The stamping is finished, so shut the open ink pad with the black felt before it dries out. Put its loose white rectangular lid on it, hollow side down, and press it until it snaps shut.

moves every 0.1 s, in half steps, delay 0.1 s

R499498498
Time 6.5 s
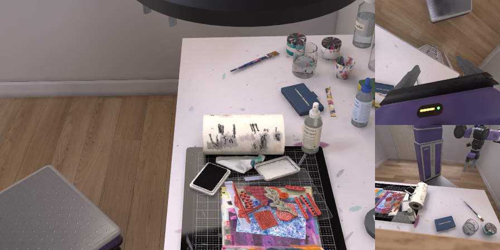C539 R470693616500600500432500573110e417636683

R505494481499502498500
R514490451501504497500
R526486422502508495500
R535480397503510492500
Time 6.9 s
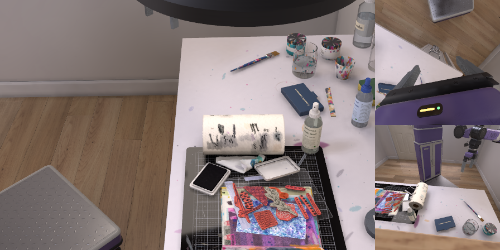C539 R472692609501600500433501575110e422635680

R538478387502510490500e584472420
R539478384501510491500e576470417
R539478384501510491500
R538478383502512490500
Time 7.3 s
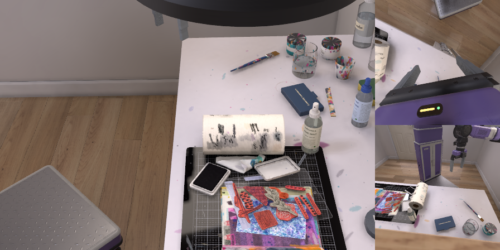C539 R482687581508600502440503580110e444629658

R537478385502512490500
R537478385501510491500
R537478385501510491500e543482396
R537478385501512491500e535476395
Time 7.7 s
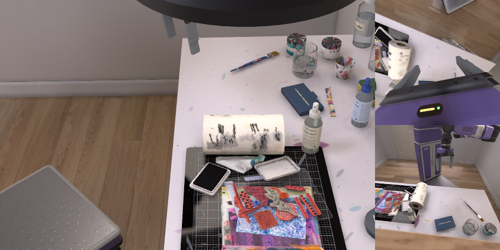C539 R490683558514599503447505584110e453626640

R540478386502512490500e528480389
R540478386502510490500e520486390
R539478384501510491500e512486387
R539478384501512491500e504488388
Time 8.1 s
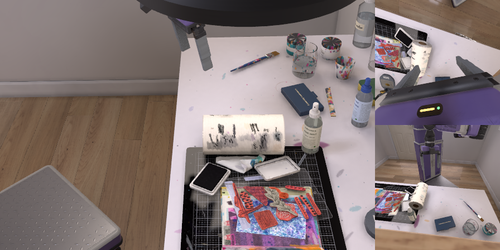C539 R499679532520598503454506589110e460622614

R540478386502512488500e497490382
R540478386502510488500e487492380
R538478387501510491500e478494373
R538476387501512491500e466496369
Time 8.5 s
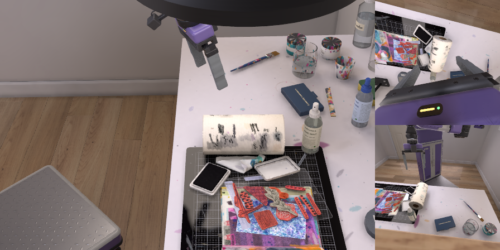C539 R507674506526596503462507592110e460619587

R536478399502510488500e456496373
R531482418501508491500
R520488449500506494500
hold
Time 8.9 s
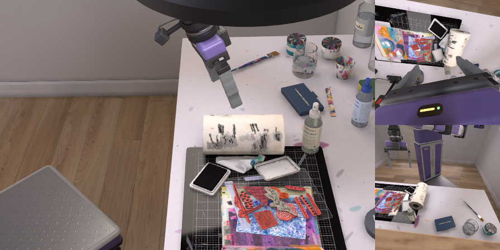C539 R515671485531595502470508595110e448619555

hold
hold
hold
hold
R499496503
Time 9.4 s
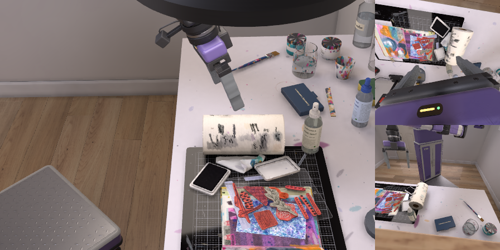C539 R515671484532595502470509595110e448619555

R497494503
hold
hold
R499496503
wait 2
R498502501e499506498
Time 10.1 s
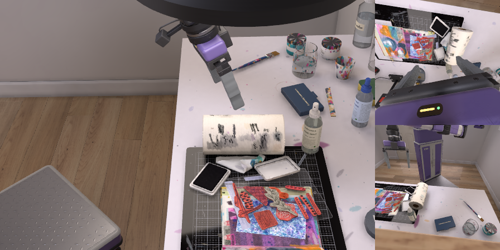C539 R515670485532595502470509595110e449619556

R498514501e499516498
R496526502e500528500
R496536502e500540500
R498546501e500548500
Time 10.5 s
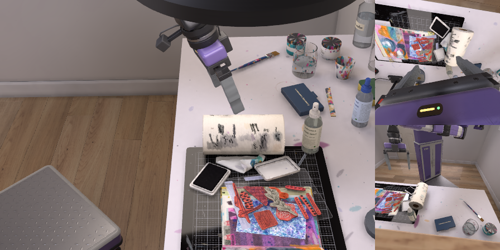C539 R515674485532595502470508595110e449623556

R498552501e503550501
R498548501e503548501
R498538501e500542500
R498536501e500540500
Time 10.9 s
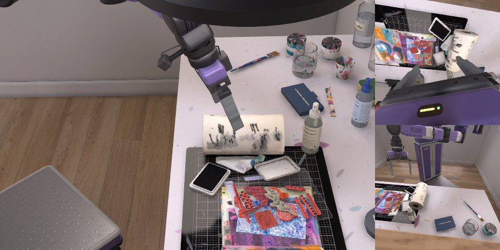C539 R515686485532595502470508595110e449633556

R498538501e500542500
R498538501e500542500
R498536501e500540500
R498534501e500538500
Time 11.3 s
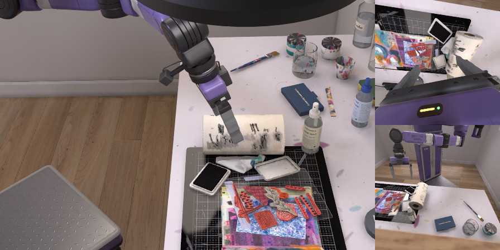C539 R515695485532595502470509595110e449643556

R498534501e500536500
R498532501e500536500
R498530501e500534500
R496528502e500532500
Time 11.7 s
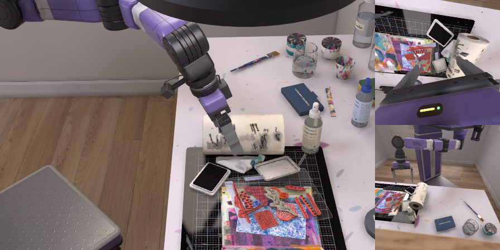C539 R515703485532595502470509595110e449651556

R498528501e498536501
R499526503e497534497
R498516501e497524497
R498504501
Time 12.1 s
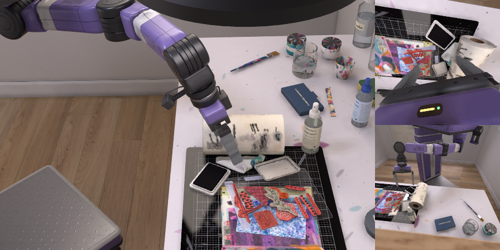C539 R515711485532595502470509595110e449660555

hold
R499498503
hold
hold
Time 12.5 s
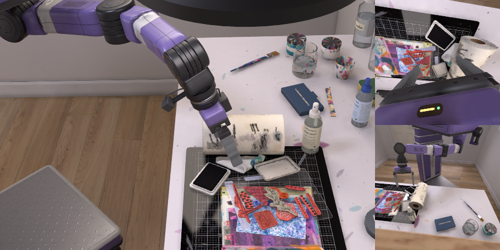C539 R515711485532595502470509595110e449660555

R509508501504496488472
R522518500506492478500
R532526500509490468500
R539530501512490461500
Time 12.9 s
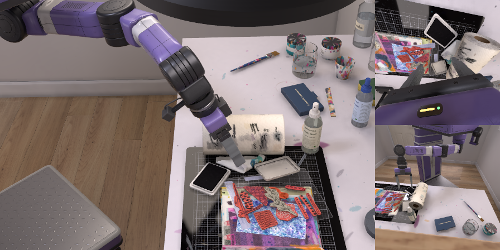C539 R519714485543590506467509594082e449661555

R541532500513488458500
R541532500511488459500
R542534502511488459500
R541536505511490463500
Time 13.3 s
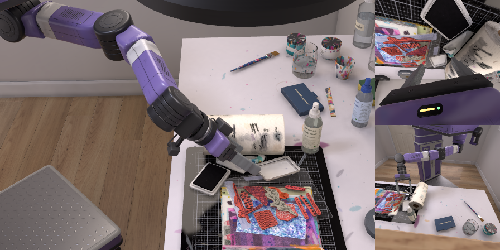C539 R528722485567572519462511592082e447668550

R538532508507494475500
R532530515502496488500
R526526515
R520522511
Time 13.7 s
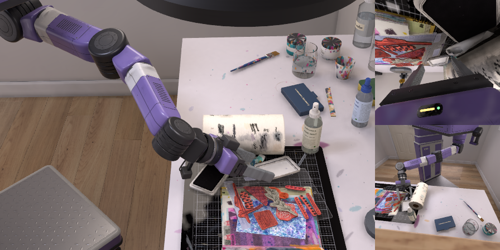C539 R537730487576560526459513590082e443678544

R511514506
R506508504
R503502501
hold
